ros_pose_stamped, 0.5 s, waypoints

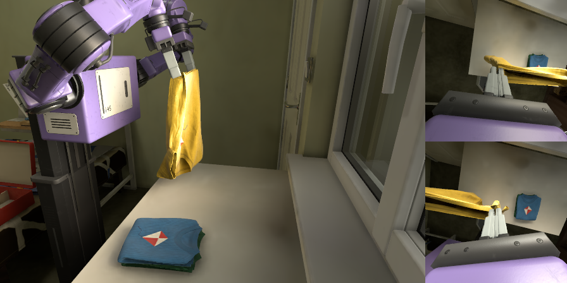R 354 -39 1193, 30 11 -95, 40 -91 2, 3. L 344 172 1191, 31 -10 -94, 2 -99 11, 3. Base. Camera 613 -786 1258, -18 93 -33, 98 19 1
right_pose: {position: {x: 0.3545, y: -0.0392, z: 1.1934}, orientation: {x: -0.965, y: -0.205, z: -0.159, w: 0.023}}
right_gripper: {position: 0.0028}
left_pose: {position: {x: 0.3441, y: 0.1717, z: 1.1913}, orientation: {x: 0.986, y: 0.019, z: 0.158, w: 0.054}}
left_gripper: {position: 0.0031}
base: {forward: 0.0000, left: 0.0000, turn_left: 0.000}

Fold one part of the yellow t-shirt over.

right_pose: {position: {x: 0.3550, y: -0.0515, z: 1.1933}, orientation: {x: -0.965, y: -0.205, z: -0.161, w: 0.029}}
right_gripper: {position: 0.0000}
left_pose: {position: {x: 0.3445, y: 0.1606, z: 1.1927}, orientation: {x: 0.986, y: 0.019, z: 0.158, w: 0.048}}
left_gripper: {position: 0.0059}
base: {forward: -0.0003, left: 0.0000, turn_left: -0.001}
